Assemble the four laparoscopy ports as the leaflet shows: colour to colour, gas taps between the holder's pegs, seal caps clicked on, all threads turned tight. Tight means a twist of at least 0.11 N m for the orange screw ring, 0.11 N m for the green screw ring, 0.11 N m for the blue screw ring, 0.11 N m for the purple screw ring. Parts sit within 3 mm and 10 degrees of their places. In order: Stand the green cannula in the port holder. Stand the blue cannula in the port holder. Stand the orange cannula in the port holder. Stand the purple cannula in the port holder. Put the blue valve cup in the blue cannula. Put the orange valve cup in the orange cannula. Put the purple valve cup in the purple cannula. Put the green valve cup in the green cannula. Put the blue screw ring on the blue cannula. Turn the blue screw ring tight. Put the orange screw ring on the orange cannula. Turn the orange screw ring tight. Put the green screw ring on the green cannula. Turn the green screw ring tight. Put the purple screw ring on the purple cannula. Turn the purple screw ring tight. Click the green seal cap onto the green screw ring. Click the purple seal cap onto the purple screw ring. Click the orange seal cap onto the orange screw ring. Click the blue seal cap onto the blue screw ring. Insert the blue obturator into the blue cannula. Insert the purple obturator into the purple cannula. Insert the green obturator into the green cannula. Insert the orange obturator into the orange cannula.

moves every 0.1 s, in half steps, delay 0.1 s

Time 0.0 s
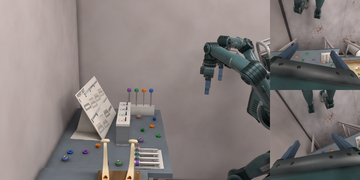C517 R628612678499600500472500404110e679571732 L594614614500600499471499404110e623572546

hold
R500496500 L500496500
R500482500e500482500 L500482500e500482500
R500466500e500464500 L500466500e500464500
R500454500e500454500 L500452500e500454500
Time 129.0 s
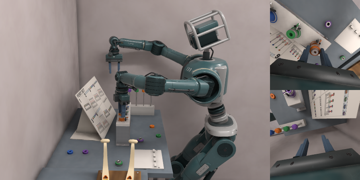C517 R465623739500600500400500500045e538581752 L484655625500600500528500404034e523592561

L500500500500620500500
L500500500500622500500e501500498
L500500500499614502510
L500500500499572502509
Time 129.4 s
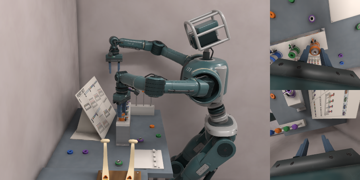C517 R465622739500600500400500500045e538581752 L484655625500600501443501418034e523593561

L501500498500528500500
hold
L500500500500492500500
L499500502498450499500
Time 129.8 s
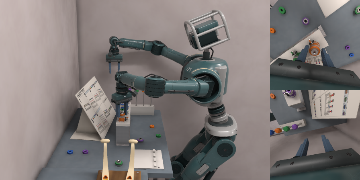C517 R465623739500600500400500500045e538581752 L484655625500600501427500432043e523593561

L499500502498404499500
L500500500500382500500
L501500498501378498500e503490499
L501500498501378498500
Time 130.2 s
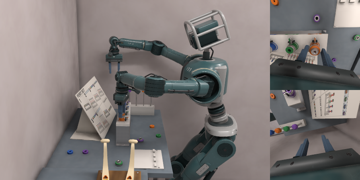C517 R465623739500600500400500500045e538581752 L484655625500600500486500401043e523593561

L499500502501378498500
L500500500501378498500
L500500500501378498500e501488503
L500500500500378500500
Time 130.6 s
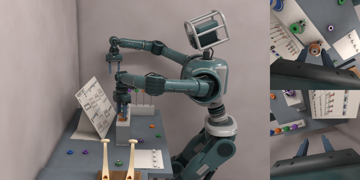C517 R465623739500600500400500500045e538581752 L484656625500600500569500427043e523592561

L500500500500376500500
L500500500501376498500
L500500500501376498500
L500500500499380497500e500488504
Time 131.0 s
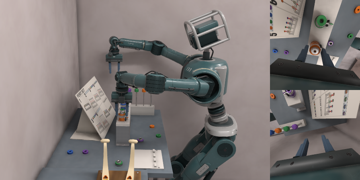C517 R465623739500600500400500500045e538581752 L484656625500600500600500509043e523590562

L500500500499380497500
L500498500500376500500
L500500500500378500500
L500500500500376500500e501488503
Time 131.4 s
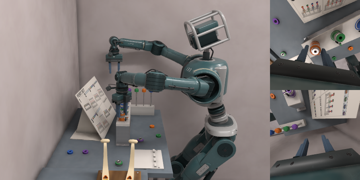C517 R465623739500600500400500500045e538581752 L484655625500600500555500583043e523588562

L500500500501378498500
L500500500501378498500
L500500500501386498482
L500500500500426500500
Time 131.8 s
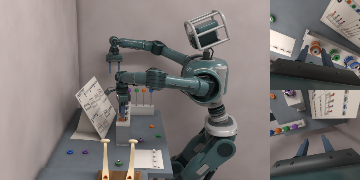C517 R465623739500600500400500500045e538581752 L484655625500600500470500595043e524586563

Le501490503
hold
hold
hold
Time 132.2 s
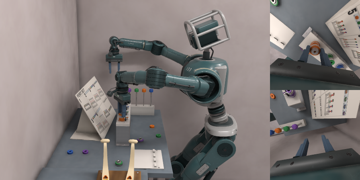C517 R465623739500600500400500500045e538581752 L484655625500600500450499587034e524584563

L500502500500550500500
L500502500500600500500
L501502498499620502500
L501502498499622502500e498510499
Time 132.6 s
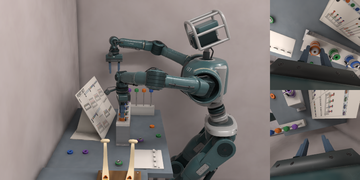C517 R465623739500600500400500500045e538581752 L484655625500600500494500600034e523586563

L501502498499622502500
L500502500500622500500
L500502500500622500500e498508499
L500502500499622502500
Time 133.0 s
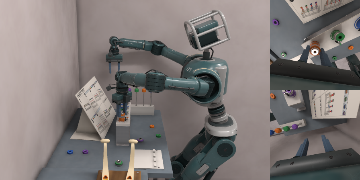C517 R465623739500600500400500500045e538581752 L484655625500600500574500567034e523588562

L501502498499622502500
L501502498500622500500e501504496
L501502498500624500500
L500502500499622502500
